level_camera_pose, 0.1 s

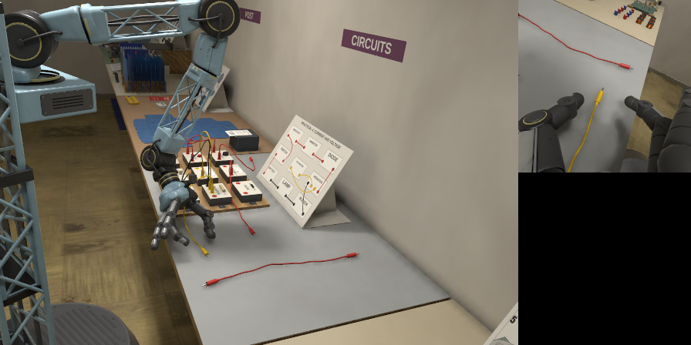R -126 666 1062, 53 56 -63, -68 -16 -72, 71, tips 0 -48 175, 30 125 157, 0 46 177, -30 124 157. Base. Camera 712, 3 39 92, 100 -8 0
R468666516553556437432484428071t500500500i500500500m500500500r500500500 B500500500

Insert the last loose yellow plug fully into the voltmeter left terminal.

R469667516553557437432484428065t500504495m500495495
